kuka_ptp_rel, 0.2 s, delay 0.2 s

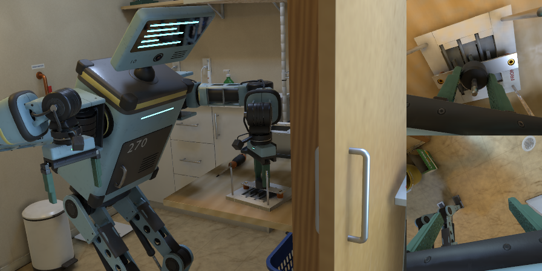R joints 106 105 -54 129 107 -104 39, 295 -467 172, 0 0 -100, -19 -98 0, 110. L joints 121 15 -91 85 -90 90 120, 537 34 53, 0 1 -100, -77 63 1, 43. Torso joints 352. Base. Camera 1112 -1091 542, -55 79 -26, 83 55 -7

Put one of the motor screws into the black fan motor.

L: PTP_REL {A1 0.45, A2 0.01, A3 0.31, A4 0.01, A5 0.40, A6 0.46, A7 0.00}
L: GRIP(53.8)
